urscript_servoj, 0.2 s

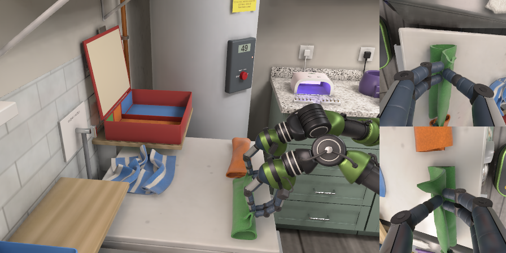R joints -27 -14 122 -31 -54 -147, 478 -94 78, 36 -1 -93, -93 1 -36, 0, tips 0 -8 142, 12 8 144, -12 6 144. L joints -29 -13 121 -31 -55 -146, 480 76 77, 36 -1 -93, 93 -2 36, 0, tips 0 8 143, 12 -7 144, -12 -7 145. Torso joints 670. Base. Camera 575 778 628, 10 -90 -42, -99 -12 1
servoj([-0.4790, -0.2513, 2.1374, -0.5375, -0.9412, -2.5596]) # right
rq_move(255) # right
set_thumb([0.000, -0.008, 0.142]) # right
set_index([0.012, 0.008, 0.144]) # right
set_middle([-0.012, 0.006, 0.144]) # right
servoj([-0.5122, -0.2252, 2.1164, -0.5351, -0.9518, -2.5552]) # left
rq_move(255) # left
set_thumb([0.000, 0.008, 0.143]) # left
set_index([0.012, -0.007, 0.144]) # left
set_middle([-0.012, -0.007, 0.145]) # left
set_torso([0.670])
set_base([0.000, 0.000, 0.0000])

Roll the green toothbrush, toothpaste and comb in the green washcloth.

servoj([-0.4956, -0.2857, 2.1241, -0.5876, -0.8884, -2.4977]) # right
set_thumb([0.000, 0.001, 0.138]) # right
set_index([0.012, 0.001, 0.142]) # right
set_middle([-0.012, 0.001, 0.142]) # right
servoj([-0.5283, -0.2626, 2.1061, -0.5869, -0.8954, -2.4921]) # left
set_thumb([0.000, -0.003, 0.138]) # left
set_index([0.012, 0.000, 0.142]) # left
set_middle([-0.012, 0.001, 0.142]) # left
set_base([0.000, 0.000, -0.0001])
